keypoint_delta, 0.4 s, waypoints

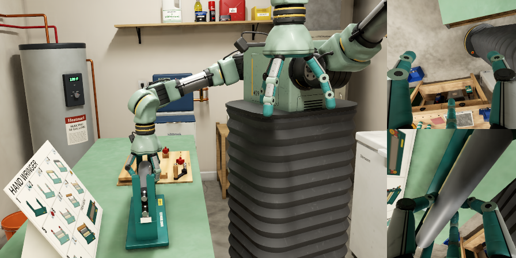R -155 399 1056, 0 100 0, 99 0 12, 37, tips 0 -36 147, 14 16 142, -15 16 142. L 181 113 700, 0 100 0, -37 0 93, 142, tips 0 82 147, 71 -41 147, -71 -41 147. Base. Camera 539, -1 22 97, 100 3 0

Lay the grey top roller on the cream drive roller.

R500501500504500500495500499t500503499i511500503m489499503 L501500500499500500499500500 B500500500
